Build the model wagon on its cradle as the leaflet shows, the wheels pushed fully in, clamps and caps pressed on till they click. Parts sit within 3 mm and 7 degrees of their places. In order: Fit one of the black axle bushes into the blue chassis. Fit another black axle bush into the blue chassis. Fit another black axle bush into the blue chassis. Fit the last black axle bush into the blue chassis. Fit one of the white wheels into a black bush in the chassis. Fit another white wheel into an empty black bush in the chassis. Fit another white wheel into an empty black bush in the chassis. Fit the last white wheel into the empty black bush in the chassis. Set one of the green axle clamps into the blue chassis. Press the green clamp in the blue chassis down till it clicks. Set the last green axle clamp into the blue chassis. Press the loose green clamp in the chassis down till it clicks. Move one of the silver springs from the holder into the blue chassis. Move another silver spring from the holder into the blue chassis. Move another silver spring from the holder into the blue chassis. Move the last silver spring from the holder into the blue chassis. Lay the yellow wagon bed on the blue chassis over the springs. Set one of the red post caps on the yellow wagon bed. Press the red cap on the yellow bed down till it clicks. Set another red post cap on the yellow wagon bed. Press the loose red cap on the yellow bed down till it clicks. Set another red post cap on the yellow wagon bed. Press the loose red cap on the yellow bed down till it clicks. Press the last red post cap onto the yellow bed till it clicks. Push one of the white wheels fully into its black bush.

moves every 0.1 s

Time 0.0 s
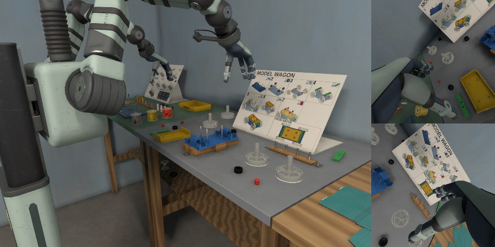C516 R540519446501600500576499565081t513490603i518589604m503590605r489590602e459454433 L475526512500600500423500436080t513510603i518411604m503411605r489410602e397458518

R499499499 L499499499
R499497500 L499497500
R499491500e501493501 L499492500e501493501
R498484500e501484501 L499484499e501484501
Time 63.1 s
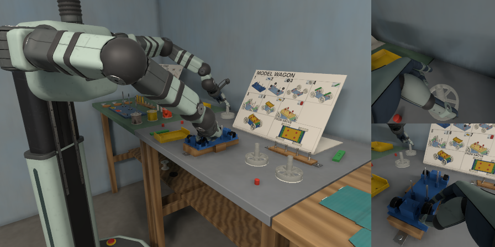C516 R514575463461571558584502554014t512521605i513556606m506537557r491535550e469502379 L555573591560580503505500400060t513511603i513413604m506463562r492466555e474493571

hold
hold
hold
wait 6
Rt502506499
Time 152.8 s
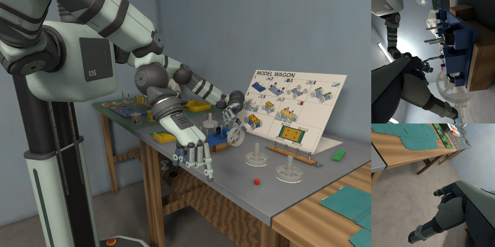C516 R503555365500600499569499428060t512489603i513586605m506537562r491534555e445462357 L548570484526556421578535551059t513511603i513414605m505464562r492466555e496523536

L506486475501497505500
L505491474502493509500
L504494479503490513500
L502495484503489515500
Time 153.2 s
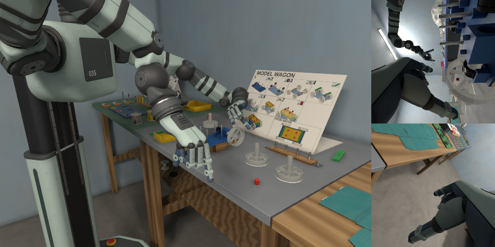C516 R503555365500600499569499428060t512489603i513586605m506537562r491534555e445462357 L550566474525562426568544559059t513511603i513414605m505464562r492466555e499519533

L502496486503489515500
L502497487504490515500
L502497487504490515500
L502497488503489514500
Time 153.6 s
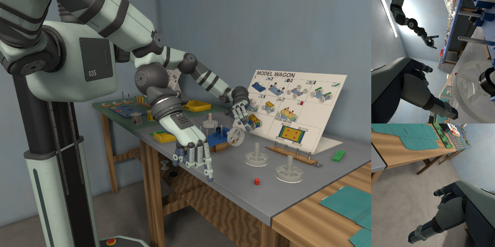C516 R503555365500600499569499428060t512489603i513586605m506537562r491534555e445462357 L552566468520572434546553571059t513511603i513414605m505464562r492466555e502511532

L502497489503489514500
L502497489504489515500
L502498489504489515500
L502498489503489515500
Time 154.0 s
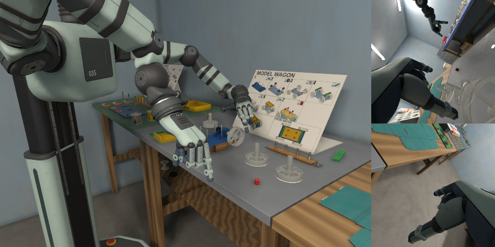C516 R503555365500600499569499428060t512489603i513586605m506537562r491534555e445462357 L553566463513580441521556580059t513511603i513414605m505464562r492466555e504503531

L502499490503490515500
L502499490504490514500
L503499490504489514500
L503499490503489515500
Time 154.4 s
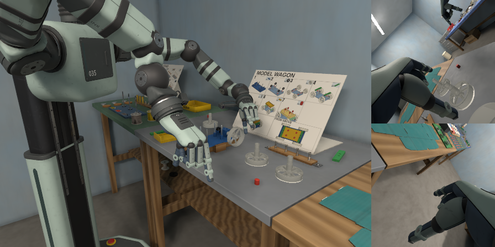C516 R503555365500600499569499428060t512489603i513586605m506537562r491534555e445462357 L554566459503585448495552585059t513511603i513413605m505464562r492466555e505498530

L502499490503489515500
L502499491504490514500
L502500491504490515500
L503500491503489515500
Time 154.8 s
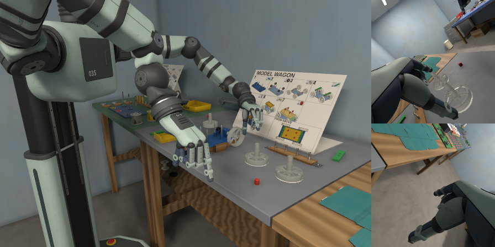C516 R503555365500600499569499428060t512489603i513586605m506537562r491534555e445462357 L555566455491588453471543585059t513511603i513413605m505464562r492466555e505495527

L503501491503489515500
L502501491504489514500
L502501491504490514500
L502502491503490515500
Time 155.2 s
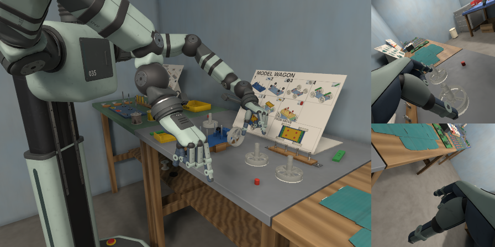C516 R503555365500600499569499428060t512489603i513586605m506537562r491534555e445462357 L556567451478587455449529581059t513511603i513413604m505464562r492466555e506493524

L503503492504489515500
L503503492504489514500
L502503492503490514500
L501505493503491513500
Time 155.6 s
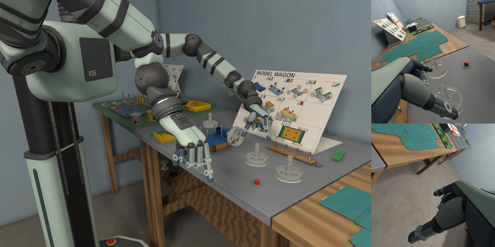C516 R503555365500600499569499428060t512489603i513586605m506537562r491534555e445462356 L557569447466583456432510573060t513511603i513412604m505464562r492466555e507494520

L501506495503492510500
L500507496502495507500
L500506498501497504500
L499503499
